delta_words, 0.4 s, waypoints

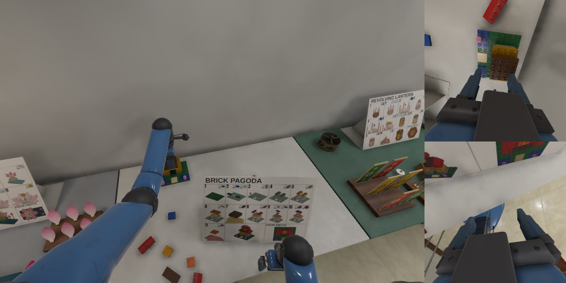R 221 774 122, 0 100 0, 100 0 -3, 94. L -201 729 550, 0 100 0, -19 0 98, 60. Base. Camera 846, 0 73 68, 100 0 0

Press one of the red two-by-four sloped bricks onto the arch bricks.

R near 1 tipaway 0 L left 25 down 18 near 138 cw 21 B500500500
